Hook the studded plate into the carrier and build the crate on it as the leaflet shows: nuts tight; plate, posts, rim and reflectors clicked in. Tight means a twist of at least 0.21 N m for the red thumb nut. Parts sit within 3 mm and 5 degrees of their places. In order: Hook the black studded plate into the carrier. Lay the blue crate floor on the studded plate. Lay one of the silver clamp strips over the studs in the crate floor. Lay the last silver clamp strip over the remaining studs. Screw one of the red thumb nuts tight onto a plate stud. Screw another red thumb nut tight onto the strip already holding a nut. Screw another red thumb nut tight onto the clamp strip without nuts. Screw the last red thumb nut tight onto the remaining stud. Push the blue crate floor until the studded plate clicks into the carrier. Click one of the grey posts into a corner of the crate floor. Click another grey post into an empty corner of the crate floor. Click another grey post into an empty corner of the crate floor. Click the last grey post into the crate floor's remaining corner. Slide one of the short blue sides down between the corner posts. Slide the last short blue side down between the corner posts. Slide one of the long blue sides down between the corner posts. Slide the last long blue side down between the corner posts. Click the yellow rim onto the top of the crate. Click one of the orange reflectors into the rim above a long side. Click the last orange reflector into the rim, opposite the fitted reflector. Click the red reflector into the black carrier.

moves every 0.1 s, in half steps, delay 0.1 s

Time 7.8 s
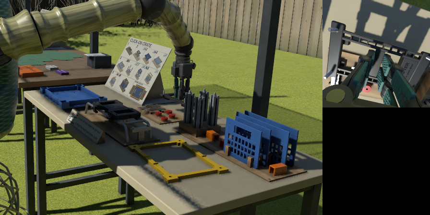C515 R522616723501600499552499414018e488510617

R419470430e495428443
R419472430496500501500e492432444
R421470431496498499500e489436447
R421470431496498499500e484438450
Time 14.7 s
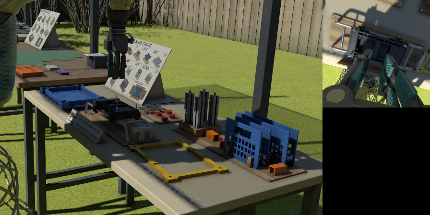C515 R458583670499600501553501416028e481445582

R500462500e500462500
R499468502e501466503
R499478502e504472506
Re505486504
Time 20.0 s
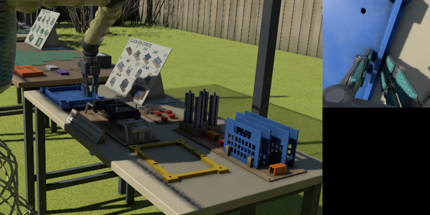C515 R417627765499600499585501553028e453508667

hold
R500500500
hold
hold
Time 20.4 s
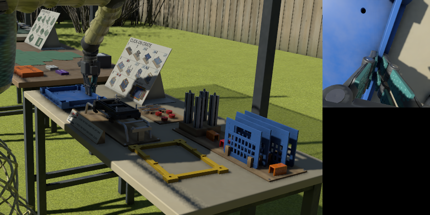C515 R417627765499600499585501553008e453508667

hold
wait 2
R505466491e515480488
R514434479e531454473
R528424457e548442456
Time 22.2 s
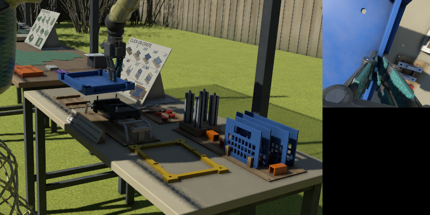C515 R452597716499600500584501554008e487476621

R557486418499500504500e531486413
R556486416e527486412
R556486416e524486411
R555492418e522496414
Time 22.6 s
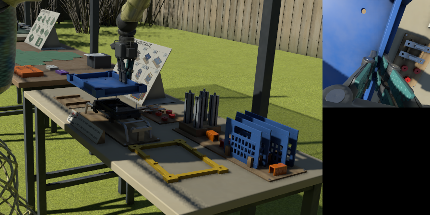C515 R465594698498600500584502554008e494472602

R554502421497502503500e520504420
R543526439e515514446
R528546457e512526472
R514536479497500501500
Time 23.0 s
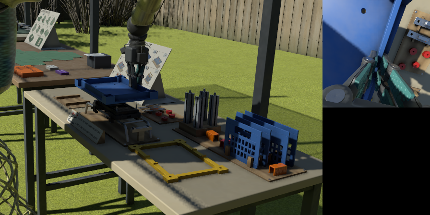C515 R476598683497600500585502553008e498472586

hold
hold
hold
hold
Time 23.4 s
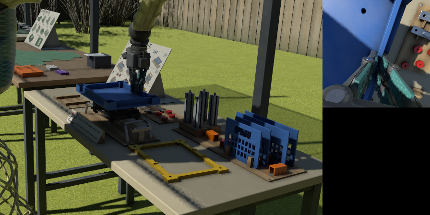C515 R477601681498600499585502553008e499474585

R500500500499500504500
R500502500
R500504500
R500506500497500501500
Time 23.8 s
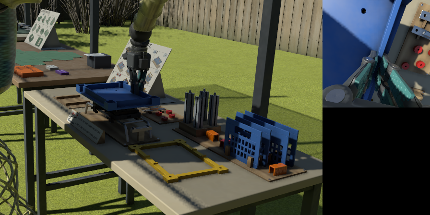C515 R477602681497600499585503553008e499475584

R500508500
R500510500
R500508500
R500508500
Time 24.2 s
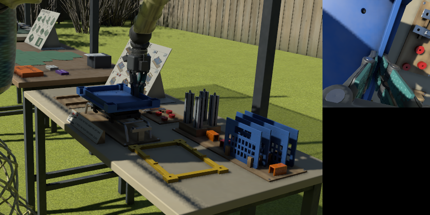C515 R477604681497600498585503553008e499476586

R499508502
R497508501
R498508499
R500508500500498500500
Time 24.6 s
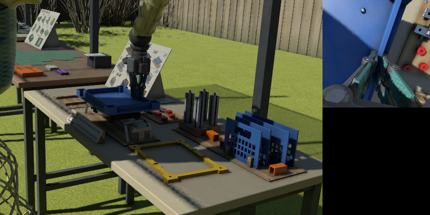C515 R477607682497600499585503553008e500477587

R500508500e502508501
R498508499500500500500e503508499
R498506499e502506501
Re501502498
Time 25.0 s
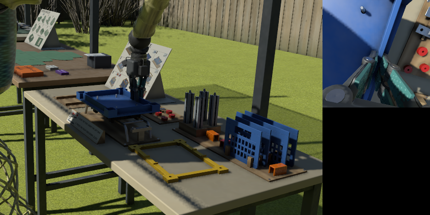C515 R477608682498600499584503554008e500478587

hold
R500498500
hold
hold
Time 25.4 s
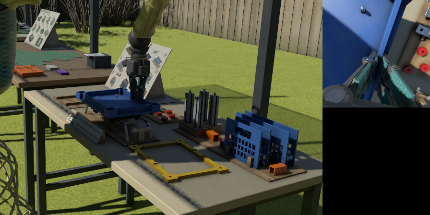C515 R477608681498600499584503553008e500478588

hold
hold
hold
R500500500501500498514
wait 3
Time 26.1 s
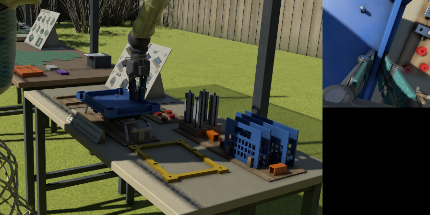C515 R477608682499600499584502554022e500478588

R500486500500504500500
R499462502500508500500
R501452509500516500504
R504462518500526500500e496482501
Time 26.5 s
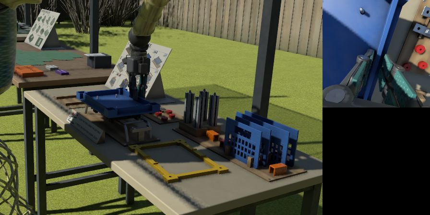C515 R478605682499600499586502551022e499475587

R506480530502532501500
R509494535502534501500
R509500539501536498500
R509502546501536498500e491504542
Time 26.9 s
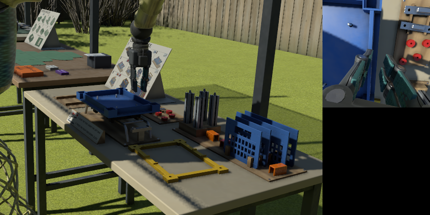C515 R479599687498600500595502530026e498472589

R513508553501534498500e493512544
R516514557500534500500e493520550
R515514554500536500500e491518550
R513510547501536498500e490512541
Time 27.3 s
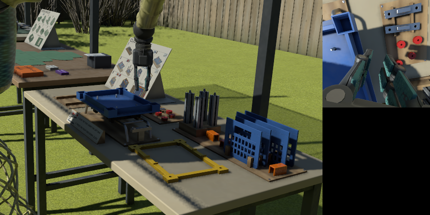C515 R481601698498600500600502504026e496475600

R509510541501534498500e488508538
R509510539501534498500e489508536
R511512540501534498500e489510536
R512514543503534499500e488514538
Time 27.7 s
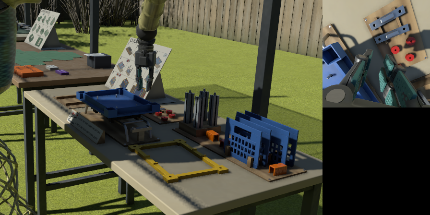C515 R484604708499600500597501477026e493477609

R512516545503536499500e488518540
R510516544501534498500e485516541
R510514542501534498500e485516541
R509514539501534498500e485514537
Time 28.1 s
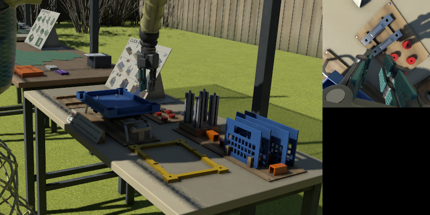C515 R486607718499600500588501452026e490481618

R509514535501534498500e485514535
R507516532501536498500e487516531
R509520533501536498500e486520533
R508530537501534498500e482526538
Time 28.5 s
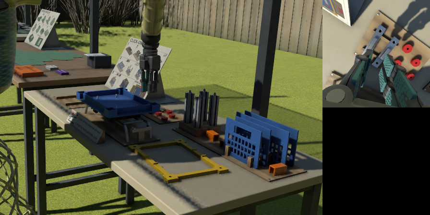C515 R488611726500600500572500430026e487485626

R507542532501528498500e486538533
R504552518501520498500e491540526
R502544505502510501500
R500520500502504501500
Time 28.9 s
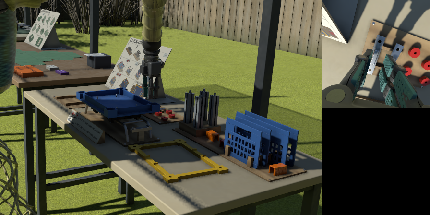C515 R489620732500600499555499416026e484493633

hold
hold
hold
hold
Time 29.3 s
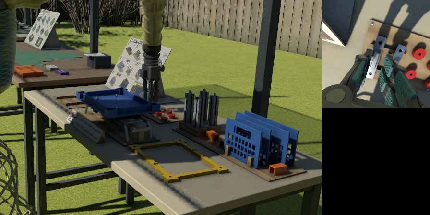C515 R489622732500600500553500415026e484495634

R496518499
R492534499
R493534502
R497520501
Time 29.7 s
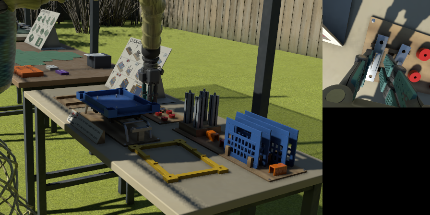C515 R488627732500600500553500415026e483497635

R498508499
R498502499
R500500500500500500474
hold
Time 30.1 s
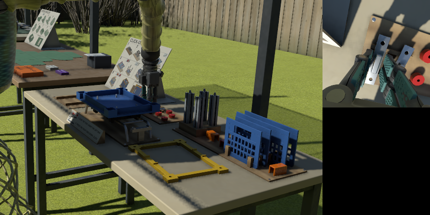C515 R488629732500600500553500415025e483498636

R500500500
hold
hold
hold
R496466499e503476492
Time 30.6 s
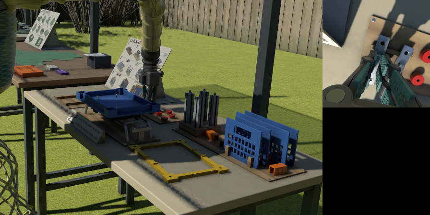C515 R488629732500600500553500415011e483498635

R492428493e505444480
R485406484e506426470
R472408471e506422464
R463418461e503418461
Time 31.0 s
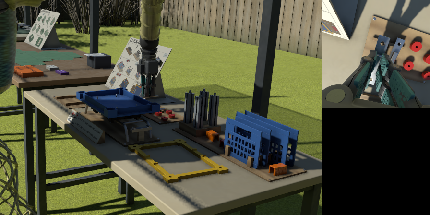C515 R486614729501600500553500415011e484488632

R454428452e502422458
R444442442e501428456
R438456435499500502500e497432461
R435472432e496442463
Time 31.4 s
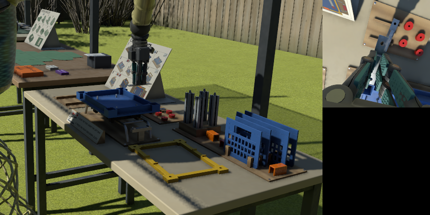C515 R475600718501600501553500415011e485471623

R433480431e496448464
R433488427e494452470
R431492426499500502500e490452475
R428498428e488458479
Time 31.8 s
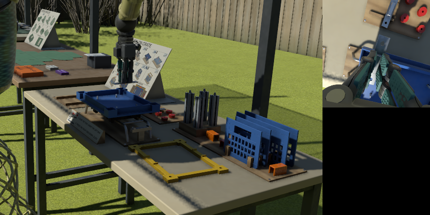C515 R461596702500600501554500416011e483458615

R433506431e487466489
R447528445499500502500e492488504
R465546462e498510516
R483536481
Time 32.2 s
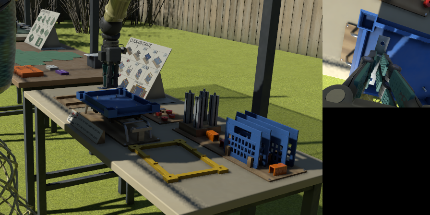C515 R448599689500600501554501416011e480451614

R494514494
R498500499
hold
hold
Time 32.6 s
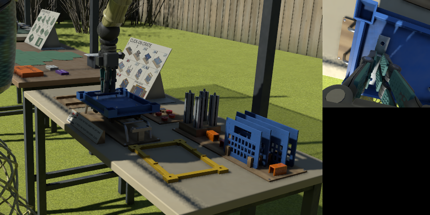C515 R447603687499600501554501416011e480453615

hold
hold
R497500501
hold
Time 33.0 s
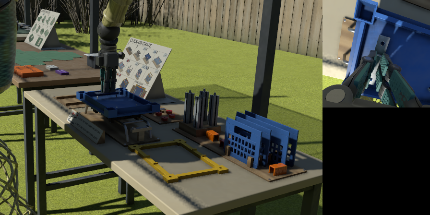C515 R447603688499600501554501416011e480453616

hold
hold
hold
R500504500
R498508499
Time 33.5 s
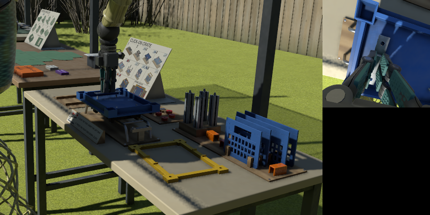C515 R447603688499600501554501416011e480453616

R498510499499502502500
R498510499
R500512500
R500512500
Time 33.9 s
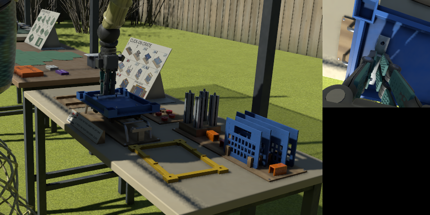C515 R447605688499600501553501415011e481454617

R500498500
hold
R500500500
hold
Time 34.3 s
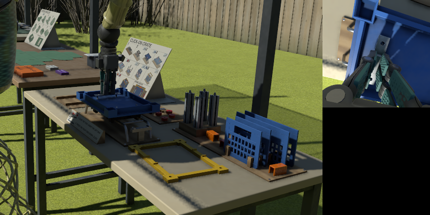C515 R447605688498600500553501415011e480454617

hold
hold
R500498500
R498494499500498500500
R496496499
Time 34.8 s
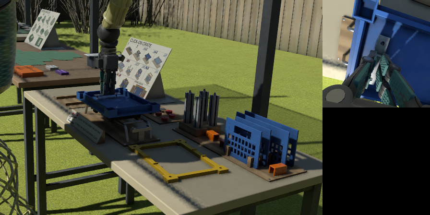C515 R447605688498600500553501415011e480454617

R496504499
R498510499
R500510500
R500510500
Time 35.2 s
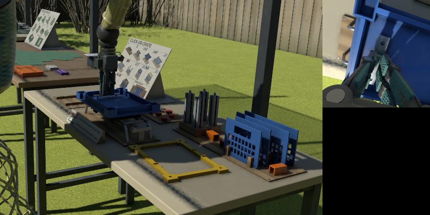C515 R446605687498600500554501416011e480454617

R500510500
R500510500
R500508500
hold
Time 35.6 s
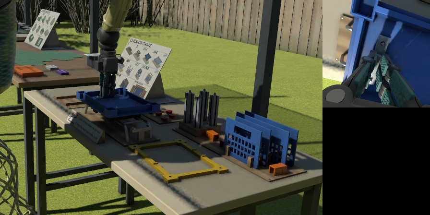C515 R446608687498600500554501416011e480455619

hold
R500498500
hold
hold
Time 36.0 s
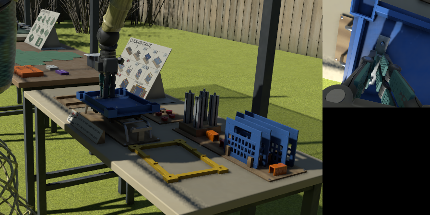C515 R446608687499600500554501416011e480455619

R498500499
hold
R499500502500500500511
hold
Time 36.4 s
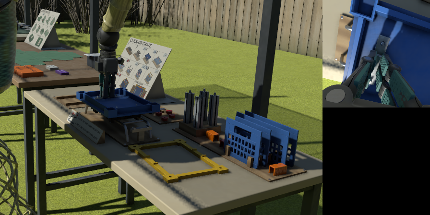C515 R446608687498600500554501416011e480455619

hold
hold
R498494499
R500464500
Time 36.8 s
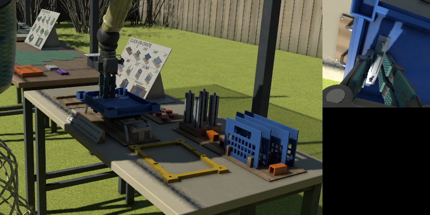C515 R446608687498600500554501416022e480456619

R507436505500502500504e500466464
R532446522e510486465
R562476541500502500500e518516479
R578494556e520532492
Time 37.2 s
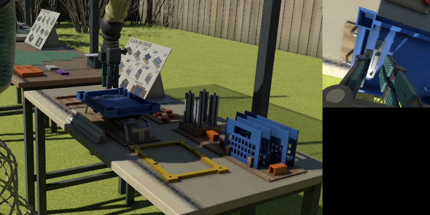C515 R451598691499600501553501415026e480451614

R580500556500504500500e520538499
R578500556e517540506
R579502554501502498500e513540511
R579514554501502498500e510544519
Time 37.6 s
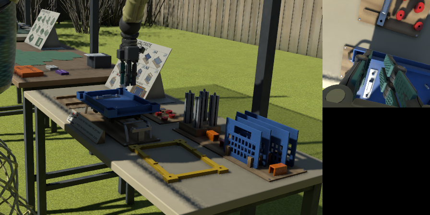C515 R468597703498600500551501414026e485459613

R575530552501504498500e510554525
R571542551e511564529
R568548548501502498500e507566532
R561560543501504498500e504572536
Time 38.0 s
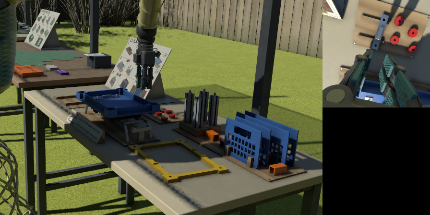C515 R485605715498600500549501413026e487471618

R550570537e501572534
R532576522501502496500e499566532
R514570509e498550523
R501542503
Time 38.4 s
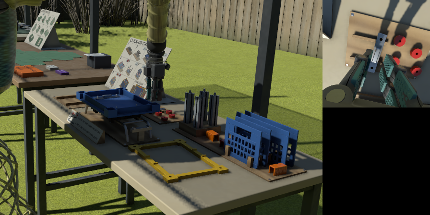C515 R494620721499600500547500412026e488487625

R498514499
hold
hold
hold
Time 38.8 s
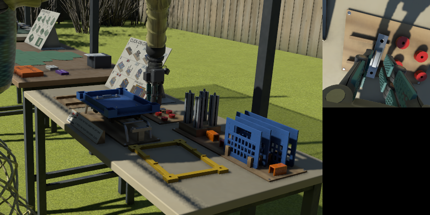C515 R494623721500600500547500412026e488490626

hold
R499514502
R501528503
R499528502
R499520502
